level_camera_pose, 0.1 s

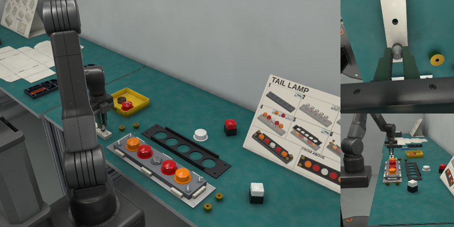R -299 847 1199, 0 100 0, 69 0 72, 14. Base. Camera 902, -1 55 83, 100 2 0
R425712550500600500569500572014 B500500500

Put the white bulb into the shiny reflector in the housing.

R426704549500600500569500572000
